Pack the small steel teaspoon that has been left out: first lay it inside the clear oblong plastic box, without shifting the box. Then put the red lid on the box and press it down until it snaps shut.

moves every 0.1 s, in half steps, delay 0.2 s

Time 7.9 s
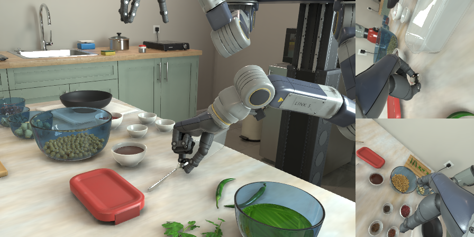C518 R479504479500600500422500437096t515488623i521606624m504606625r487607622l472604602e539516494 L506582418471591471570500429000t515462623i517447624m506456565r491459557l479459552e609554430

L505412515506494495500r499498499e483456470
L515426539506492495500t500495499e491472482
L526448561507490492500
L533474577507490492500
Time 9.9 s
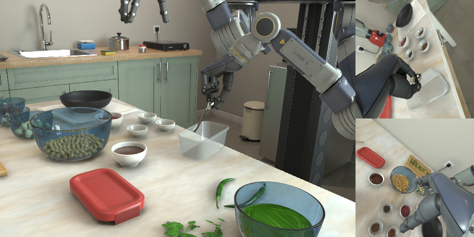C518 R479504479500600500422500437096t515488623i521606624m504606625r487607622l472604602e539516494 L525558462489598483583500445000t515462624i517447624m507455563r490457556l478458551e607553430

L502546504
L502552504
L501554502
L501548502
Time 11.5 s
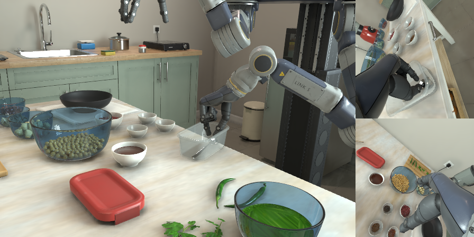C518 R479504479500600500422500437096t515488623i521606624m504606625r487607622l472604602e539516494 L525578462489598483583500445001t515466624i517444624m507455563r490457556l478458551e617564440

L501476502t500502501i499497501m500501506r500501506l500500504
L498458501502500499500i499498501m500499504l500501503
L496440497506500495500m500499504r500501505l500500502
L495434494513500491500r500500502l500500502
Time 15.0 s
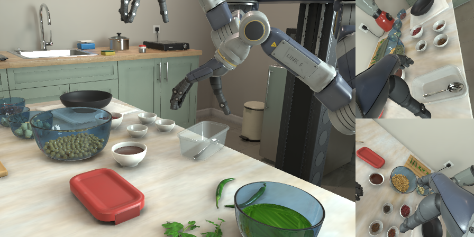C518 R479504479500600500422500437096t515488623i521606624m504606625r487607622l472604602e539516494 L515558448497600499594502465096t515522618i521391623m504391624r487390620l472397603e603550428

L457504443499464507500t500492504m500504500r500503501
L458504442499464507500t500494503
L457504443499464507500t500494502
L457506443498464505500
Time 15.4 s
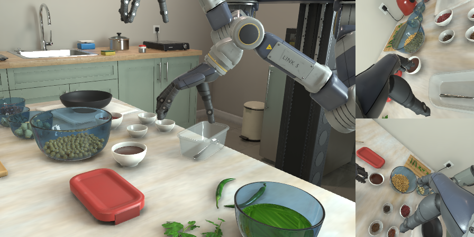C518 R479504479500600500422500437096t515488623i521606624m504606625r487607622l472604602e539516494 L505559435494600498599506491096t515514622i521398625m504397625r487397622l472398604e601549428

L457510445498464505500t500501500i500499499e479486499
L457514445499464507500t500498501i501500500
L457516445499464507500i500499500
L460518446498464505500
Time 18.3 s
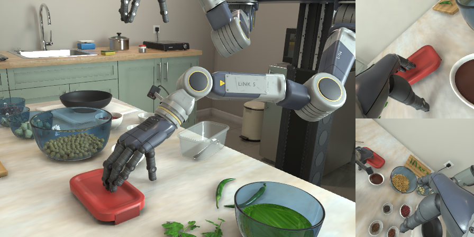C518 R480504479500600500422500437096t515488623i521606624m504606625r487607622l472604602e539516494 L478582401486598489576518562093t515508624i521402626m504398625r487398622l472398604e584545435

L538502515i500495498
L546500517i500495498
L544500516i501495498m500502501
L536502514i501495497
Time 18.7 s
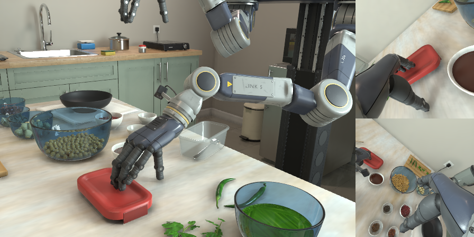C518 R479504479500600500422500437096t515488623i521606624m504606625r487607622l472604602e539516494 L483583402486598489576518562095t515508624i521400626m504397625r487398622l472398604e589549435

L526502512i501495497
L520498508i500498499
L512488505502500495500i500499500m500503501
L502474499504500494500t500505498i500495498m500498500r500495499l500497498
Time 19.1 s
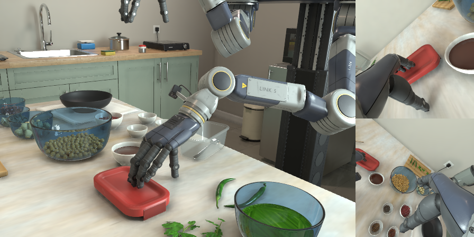C518 R480504479500600500422500437096t515488623i521606624m504606625r487607622l472604602e539516494 L491583405485598489576518562096t515508624i521398625m504396625r487398622l472398604e595554436

L486456489507500492500t500512495i500488494m500489496r500489496l500493495e465456475
L472450478510500488500i500488495
L458464469511500486500t500506497i500489495
L451484464510500488500l499495496
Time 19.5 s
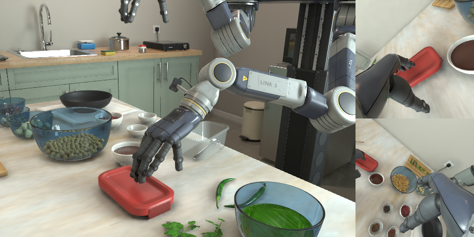C518 R480504479500600500422500437096t515488623i521606624m504606625r487607622l472604602e539516494 L491578404490599492577513563096t515513623i521396625m504394625r487393621l473397603e593550433

L458494469507500492500
L472496480504500494500
L488498490l500497498
hold
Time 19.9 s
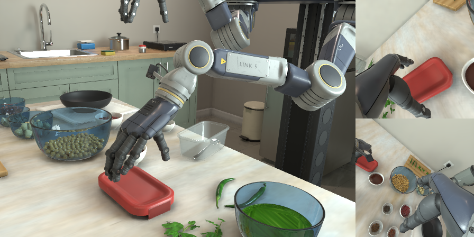C518 R479504479500600500422500437096t515488623i521606624m504606625r487607622l472604602e539516494 L482573397499600499578501563096t515519620i521390622m504387622r487387618l473393601e579536432

L503498501l499496497
Ll499498498
L501502502
L500514500501498502500l499498498
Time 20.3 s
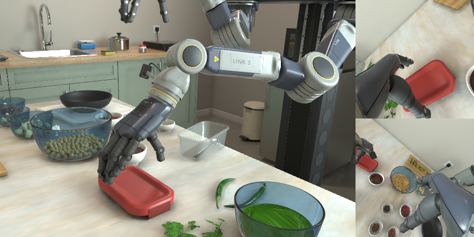C518 R480504479500600500422500437096t515488623i521606624m504606625r487607622l472604602e539516494 L480573396500600500578500563096t515519620i521390622m504387622r487387618l472391599e576533433

L500528500501496502500l499496497
L501538502500496500500l499496497
L501540502
L501530502
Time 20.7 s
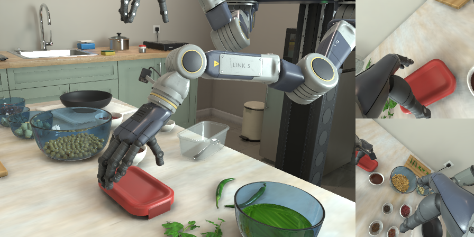C518 R479504479500600500422500437096t515488623i521606624m504606625r487607622l472604602e539516494 L480576395500600500577500564096t515519620i521389622m504387622r487387618l472392599e576534434

L501518502
L502508504
hold
hold
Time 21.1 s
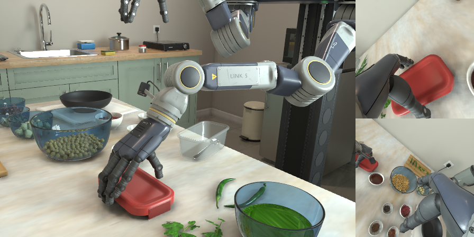C518 R479504479500600500422500437096t515488623i521606624m504606625r487607622l472604602e539516494 L480583395500600500576500565096t515519620i521389622m504387622r487387618l472390599e576536435

hold
Lt500491504i500513503m500509503r500508503l500511507
Lt500488505i500516503m500512503r500512503l500514508
Lt500489504i500509502m500511503r500511503
Lt500502499i500495498m500510501r500510501l501509504
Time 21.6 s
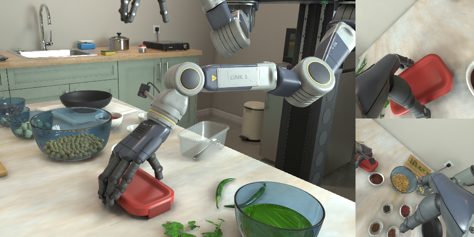C518 R479504479500600500422500437096t515488623i521606624m504606625r487607622l472604602e539516494 L480584395500600500576500565096t515517620i521393624m504389623r487389619l472393601e576536435

Lt500502499i500495500m500507501r500508500l500502501
Lt500484504i500511502m500504501l501500500
Lt500461505i499524503m500505500r500501500l500497499
Lt501447502i499528502m500509500r500506501l500499499
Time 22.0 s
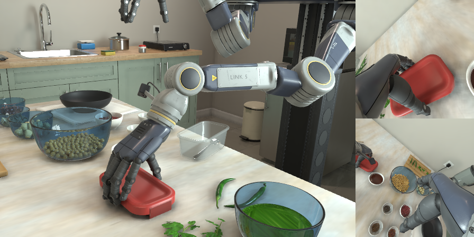C518 R479504479500600500422500437096t515488623i521606624m504606625r487607622l472604602e539516494 L480584395500600500576500565096t516516621i521395624m504403625r487403621l472406607e576536435

Li500524501
Lt501447500i500526499m500516499r501508501l500503501
L503496501
L503486501t501448500r501509501
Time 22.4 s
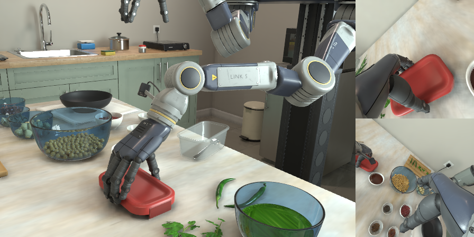C518 R480504479500600500422500437096t515488623i521606624m504606625r487607622l472604602e539516494 L480583395500600500576500565093t516510623i521402626m504402626r487402621l472405607e576536435

L501466502
L501446502
L502430504500508500500
L504424503500520500500
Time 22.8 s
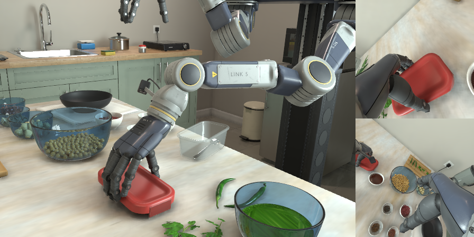C518 R479504479500600500422500437096t515488623i521606624m504606625r487607622l472604602e539516494 L480581395500600500576500565093t516509624i521402625m504401625r487402621l472407608e576535435

L509428513500530500500t499449500i500528501e510476479
L522444531500534500500
L535462548500534500500
L541482560502534499500
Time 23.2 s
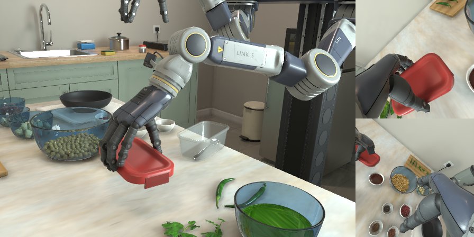C518 R479504479500600500422500437096t515488623i521606624m504606625r487607622l472604602e539516494 L480565396500600500584500554093t516509624i521402625m504401625r487402621l472407608e577531431

L542494564502534499500
L543500566500534500500
L543500566500534500500
L543500566502534499500t498450500
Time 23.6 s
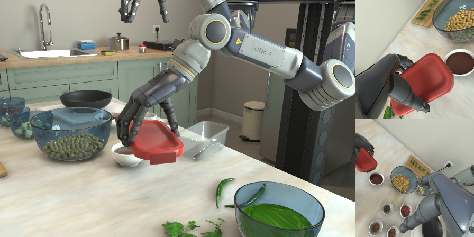C518 R480504479500600500422500437096t515488623i521606624m504606625r487607622l472604602e539516494 L488560407500600500595500531093t516509624i521402625m504401625r487402621l472407608e585537428

L543500566502534499500e529522499
L543502566502534499500
L543502566502536499500
L542500566501536497500
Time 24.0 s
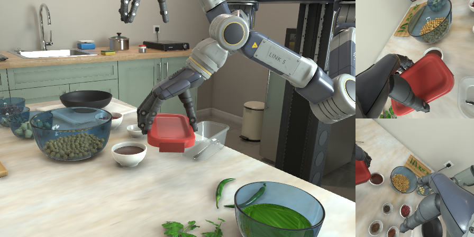C518 R479504479500600500422500437096t515488623i521606624m504606625r487607622l472604602e539516494 L498560421499600500600501506093t515510624i521402625m504401625r487401621l472407608e593544429

L543500566501534497500
L543502566502534499500
L542506564502534499500
L542510564500534500500
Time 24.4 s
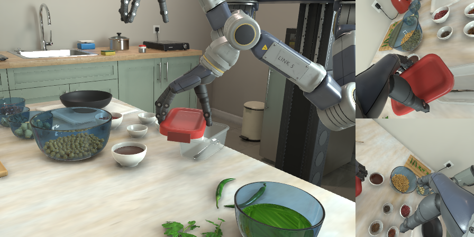C518 R479504479500600500422500437096t515488623i521606624m504606625r487607622l472604602e539516494 L507560435500600500598500479093t515510624i521402625m504401625r487401621l472407608e598549430

L538510559500532500500e516514505
L532508551502526499500
L526508539501520497500
L519506529499514498500
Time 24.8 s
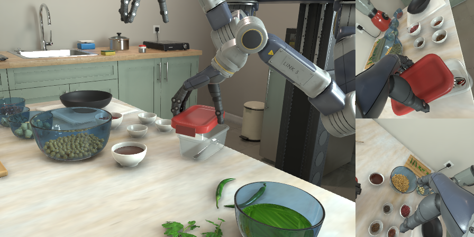C518 R479504479500600500422500437096t515488623i521606624m504606625r487607622l472604602e539516494 L516562448499600500589501455093t515510624i521402625m504401625r487401621l472407608e602554432

L511504517500510500500
hold
hold
L501498502t499451501
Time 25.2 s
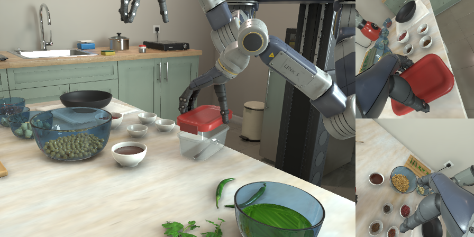C518 R479504479500600500422500437096t515488623i521606624m504606625r487607622l472604602e539516494 L520564454500600500583500445093t515510624i521402625m504401625r487401621l472407608e603555433

hold
L501502502502500504500
L503510501504500509500
L506514499510500515500
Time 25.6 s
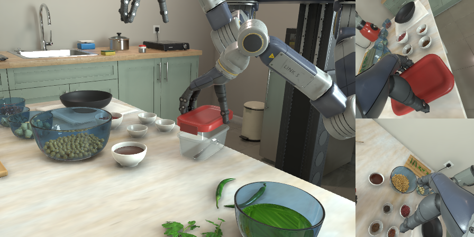C518 R479504479500600500422500437096t515488623i521606624m504606625r487607622l472604602e539516494 L520564454500600501583501445093t515510624i521402625m504401625r487402621l472407608e603555433

L507516496511500519500
L506514499510500515500
L503514501
L501512502
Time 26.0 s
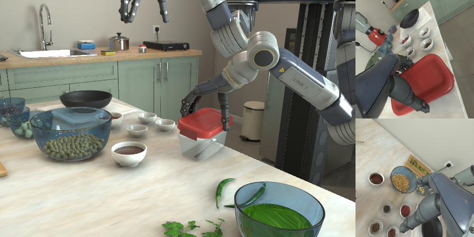C518 R480504479500600500422500437096t515488623i521606624m504606625r487607622l472604602e539516494 L521567454488599508582514445093t515510624i521402625m504401625r487402621l472407608e609561438

L499510503
L497506504
L495502507
L495500507496500497500
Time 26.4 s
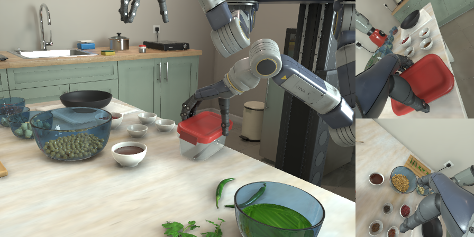C518 R479504479500600500422500437096t515488623i521606624m504606625r487607622l472604602e539516494 L521570454487599509582516445093t515510624i521402625m504401625r487402621l472407608e611564440

L496502506495500494500t499452501m501516499
L498504505493500490500
L497504504492500488500
L497504504492500488500
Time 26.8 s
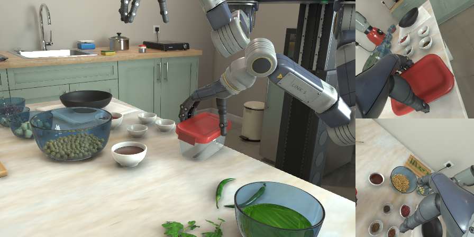C518 R479504479500600500422500437096t515488623i521606624m504606625r487607622l472604602e539516494 L520570455490599506583512445093t515510624i521402625m504402625r487402621l472407608e610563440

L499508503493500490500
L501508502494500492500
L502510504495500494500
L502514504497500495500
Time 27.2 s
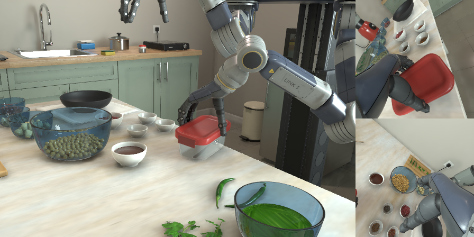C518 R479504479500600500422500437096t515488623i521606624m504606625r487607622l472604602e539516494 L519572455499600501583502444093t515510624i521402625m504402625r488402621l472407608e606560437

L501520502498500496500
L503524501
L503528501t502448501i499529501r500508501
L501530502
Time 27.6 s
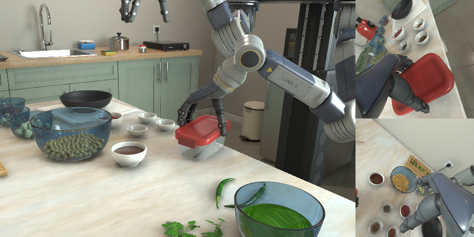C518 R480504479500600500422500437096t515488623i521606624m504606625r487607622l472604602e539516494 L519572455499600500583500445094t514510624i521402625m504401625r487401621l472407608e605559437

L501530502
L503532501
hold
hold
